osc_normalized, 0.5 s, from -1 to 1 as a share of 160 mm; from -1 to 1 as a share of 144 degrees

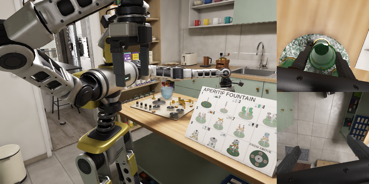R 330 -289 462, 0 0 -100, 0 100 0, 110. L 523 545 109, 19 -8 -98, -39 -92 0, 56. Base. Camera 553 -680 555, -46 84 -29, 88 47 -5

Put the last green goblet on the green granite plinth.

[0.000, 0.000, 0.000, 0.000, 0.000, 0.000, -1.00, -0.002, 0.002, -0.090, -0.002, 0.002, 0.001, 0.03, 0.000, 0.000, 0.000]
